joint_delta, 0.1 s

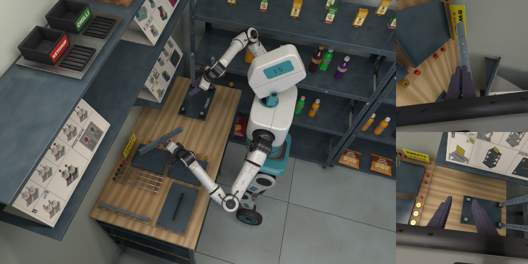R joints 137 12 -101 93 -78 85 74, 491 -11 369, 55 -6 -83, 4 -99 9, 50. L joints 22 61 -11 114 -107 50 105, 577 275 203, 75 -46 -47, 55 4 84, 3. Torso joints 390. Base. Camera 89 1102 1727, 18 -52 -83, -95 -31 -1

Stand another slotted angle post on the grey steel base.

R475485526481494468425500 L524419471538379499649497 B500500500
